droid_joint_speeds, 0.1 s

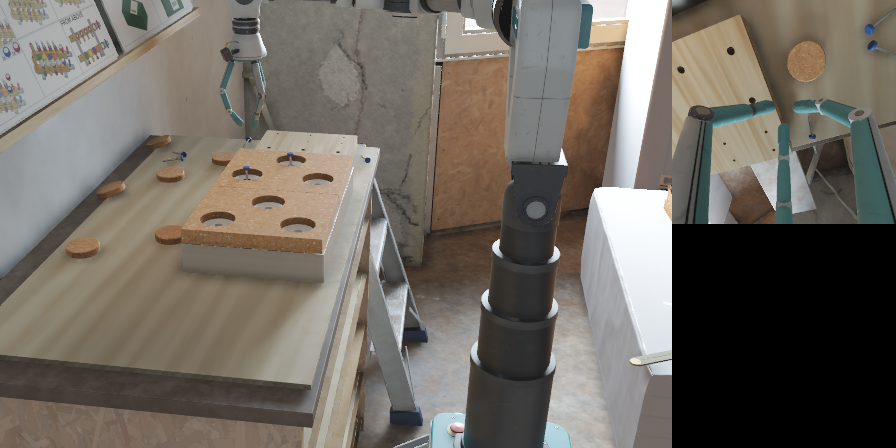R joints 79 56 -74 69 -98 93 -119, 607 -394 95, -1 1 -100, 67 -75 -1, 26, tips 0 -20 199, 16 10 199, -17 9 199. Torso joints 382. Base. Camera 170 1370 690, 12 -90 -43, -99 -14 1

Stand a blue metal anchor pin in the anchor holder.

[0.01, -0.11, -0.03, -0.86, -0.07, -0.08, -1.20, 0.85, 0.000, 0.000, 0.000, 0.000, 0.000, 0.000, 0.000, 0.000, 0.000, 0.000, 0.000, 0.000, 0.00]
